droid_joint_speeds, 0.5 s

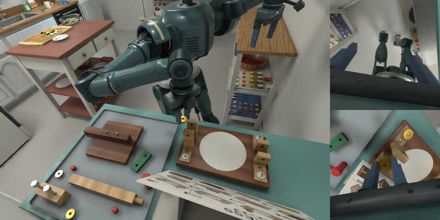R joints 79 74 -63 122 -84 105 49, 361 -318 182, 0 1 -100, 2 100 1, 26. L joints 125 49 -91 124 -57 98 -103, 313 163 286, 0 0 -100, 0 -100 0, 110. Torso joints 413. Base. Camera 663 -563 613, -61 36 -70, 59 80 -10

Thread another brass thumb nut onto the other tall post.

[-0.02, -0.09, -0.14, -0.48, -0.22, -0.11, -1.05, 1.00, 0.00, 0.00, 0.00, 0.00, 0.00, 0.00, 0.00, 0.00, 0.001, 0.000, 0.000, 0.000]
